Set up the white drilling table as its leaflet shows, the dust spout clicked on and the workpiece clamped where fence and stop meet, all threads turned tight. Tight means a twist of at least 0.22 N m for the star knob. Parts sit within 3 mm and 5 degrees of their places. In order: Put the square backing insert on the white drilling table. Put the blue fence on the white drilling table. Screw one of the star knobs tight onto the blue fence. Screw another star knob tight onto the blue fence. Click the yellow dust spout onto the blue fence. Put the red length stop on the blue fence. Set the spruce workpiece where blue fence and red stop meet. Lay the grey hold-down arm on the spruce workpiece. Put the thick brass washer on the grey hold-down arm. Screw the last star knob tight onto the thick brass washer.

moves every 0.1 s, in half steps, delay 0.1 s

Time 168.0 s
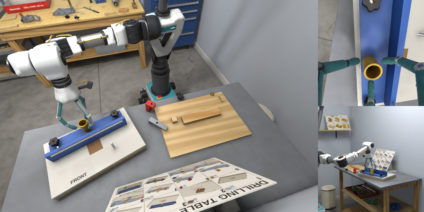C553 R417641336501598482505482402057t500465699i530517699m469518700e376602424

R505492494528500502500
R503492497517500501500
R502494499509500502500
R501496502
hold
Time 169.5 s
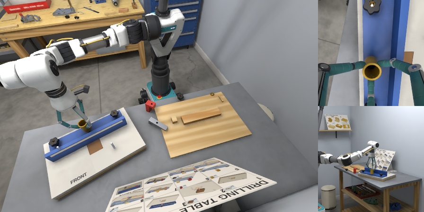C553 R417640335500600499506499400029t500481697i519511699m481511699e384601412

Rt500535485
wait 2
R501498504
R501502504
R501508502
R501512502
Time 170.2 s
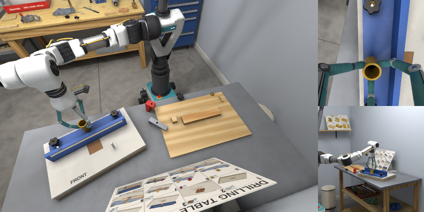C553 R417640335500600499506499400029t500481697i519511699m481511699e383601412

R501514502
R501518502i449473471m549473471
R500522500
R500526500
R500530500t500536485i451471472m548471472
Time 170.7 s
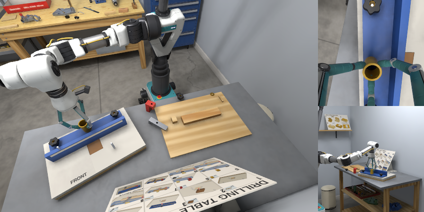C553 R417641335500600499506499400029t500481696i519511698m481511698e383601412

R500500500500500500500
hold
hold
hold
hold
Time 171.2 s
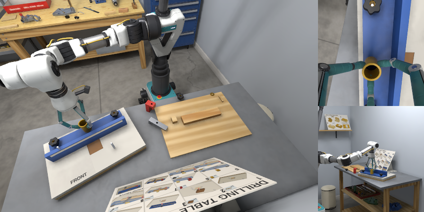C553 R417641335500600499506499400029t500480697i519511698m481510698e383601412

R500502500
R500502500502500501500
R500500500
R500496500
R500492500
R500488500
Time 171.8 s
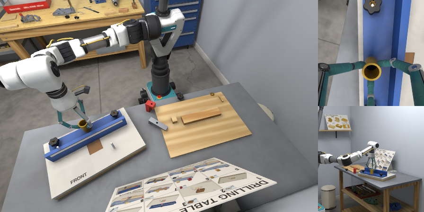C553 R417641335500600500506500400029t500480697i519511698m481510698e384601412

hold
R501488502m548473473
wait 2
R501488502
R501486502
hold
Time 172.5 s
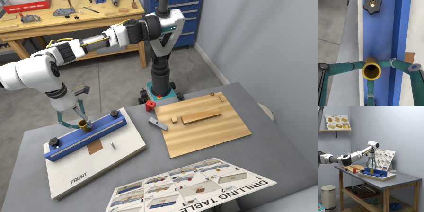C553 R417641335500600500506500400029t500480697i519510698m481510698e384601412

hold
R501496504
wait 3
Rt500533486i455475476m544475476
R501490502t500516495i479488492m521488492
R500486500t500499500i500500501m500500501
R500484500i501500500m499500500
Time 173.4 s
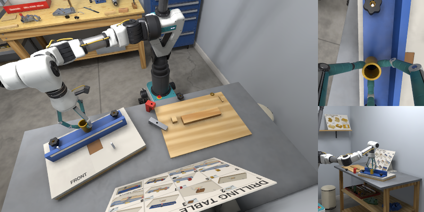C553 R417641335500600500506500400032t500479697i521511699m481511699e384601412

Rt500499500i501501500m499501500
Rt500500499i500501499m498501499
Rt500498499i501501499m497502499
Rt500492501i506504500m493504500
Rt500490502i508505500m493504501
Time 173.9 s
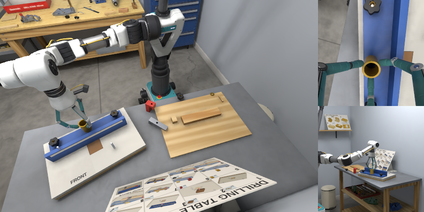C553 R417639335500600500506500400042t500473697i524514699m476513698e384601411

Rt500493502i505503501m495503501
Rt500499501
Ri499500500
Ri499500500
hold
hold
Rt500499500
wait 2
R503482503
R506466507498500501500t500499500i501500500m499501500
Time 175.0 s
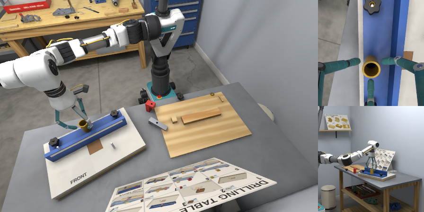C553 R417639335500600500506500400054t500466699i529517700m471516699e384601411

R521442515490500503500
R541426526481502506500e493480510
R571426544467500508500
R598440559459500508500
R620464569458500506500
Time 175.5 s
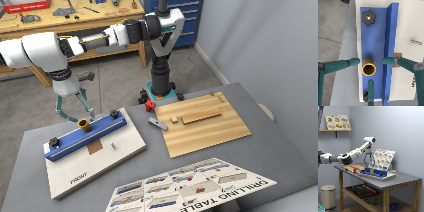C553 R427626340496599484506484401055t500466699i530517699m470517699e383598413

R634482573465500500500
R638494574477500494500
R640498574489498491500e521488471
R640500572501498489500
R639502568509498489500
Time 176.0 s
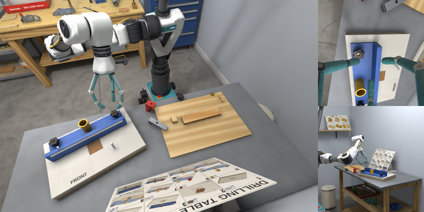C553 R455624353498594467506467406055t500466699i530517699m470517699e386596410

R636514565522498491500
R628530559531498493500
R617550551539500497500e577498429
R602562543542500500500e573508437
R578556533536500502500e557504454
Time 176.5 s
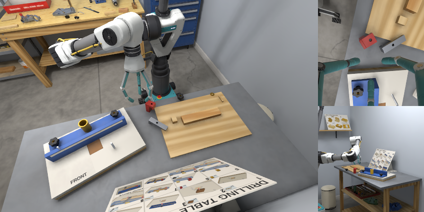C553 R481632366501599488505488401055t500466699i530517699m470517699e401594394

R555542524526500503500e538496472
R529522514
R513508509506500500500
hold
hold
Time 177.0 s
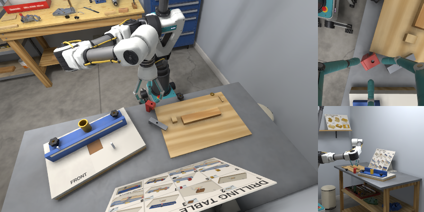C553 R488638369500600500505500400055t500466699i530517699m470517699e407593390

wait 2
R501502504
R503510503
R503524503
R503534503
R501540502
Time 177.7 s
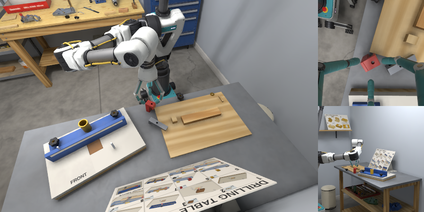C553 R488641369500600500505500400055t500466699i530517699m470517699e406594390

R501538504
R501530504
R503518503
R502508501
hold
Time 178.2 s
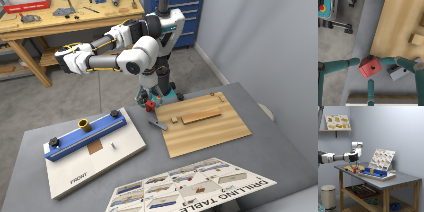C553 R488647369500600500505500400055t500466699i530517699m470517699e405597391

R501500502
Rt500503500i497499500m502499500
R501498504t500508500i493496500m507496500
Rt500512500i489494500m510494500
Rt500512500i490494500m510495500
